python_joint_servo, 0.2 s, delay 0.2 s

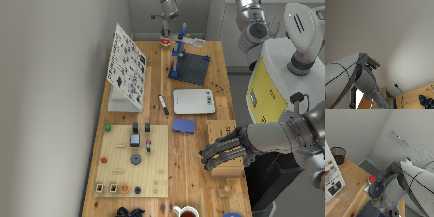R joints 87 114 -114 104 -116 72 -67, 361 -695 250, 2 0 -100, -12 -99 0, 45, tips 13 16 134, 26 78 136, 7 77 135, -11 47 60. L joints 63 107 4 133 -87 87 -122, 385 287 659, 49 3 -87, -87 -1 -49, 104, tips 9 10 133, 25 -112 135, 6 -113 135, -11 -113 131. Torso joints 923. Base. Camera 571 541 1229, -9 -58 -81, -99 16 0
right.servo_j([1.526, 1.997, -1.982, 1.817, -2.032, 1.260, -1.176])
right.gripper.move(0.045)
right.move_thumb(0.013, 0.016, 0.134)
right.move_index(0.026, 0.078, 0.136)
right.move_middle(0.007, 0.077, 0.135)
right.move_ring(-0.011, 0.047, 0.060)
left.servo_j([1.093, 1.863, 0.071, 2.314, -1.515, 1.516, -2.135])
left.gripper.move(0.104)
left.move_thumb(0.009, 0.010, 0.133)
left.move_index(0.025, -0.112, 0.135)
left.move_middle(0.006, -0.113, 0.135)
left.move_ring(-0.011, -0.113, 0.131)
torso.move(0.923)
base.move(0.000, 0.000, 0.000)

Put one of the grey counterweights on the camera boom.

right.servo_j([1.509, 1.981, -1.994, 1.810, -2.038, 1.236, -1.154])
right.gripper.move(0.030)
right.move_thumb(0.011, 0.032, 0.132)
right.move_index(0.025, 0.070, 0.134)
right.move_middle(0.007, 0.070, 0.133)
right.move_ring(-0.011, 0.046, 0.060)
left.servo_j([1.091, 1.860, 0.075, 2.314, -1.516, 1.519, -2.135])
